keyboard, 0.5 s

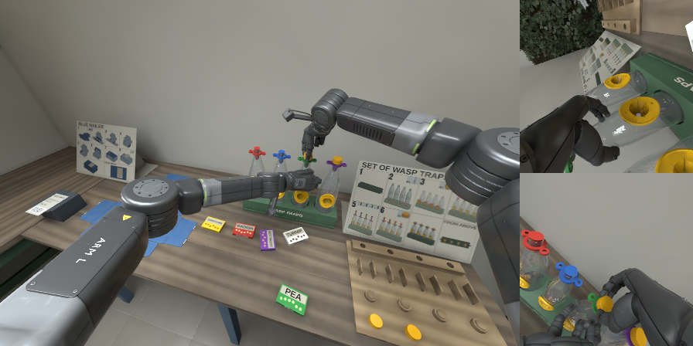R 170 336 567, 0 100 0, 9 0 100, 22, tips 16 28 124, 24 63 125, 6 67 125, -9 40 59, -21 40 54. L 173 441 561, 26 37 89, -96 0 28, 53, tips 14 -12 124, 24 -81 125, 6 -79 125, -10 -43 56, -22 -42 51. Base. Head 0 36. Camera 646, 0 59 80, 100 0 0

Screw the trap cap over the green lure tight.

R> a1 w1 e45 x15 thumb 0 -10 3 index 1 3 1 middle 0 8 2 ring 0 1 -1 little 0 1 -2 L> a1 x15
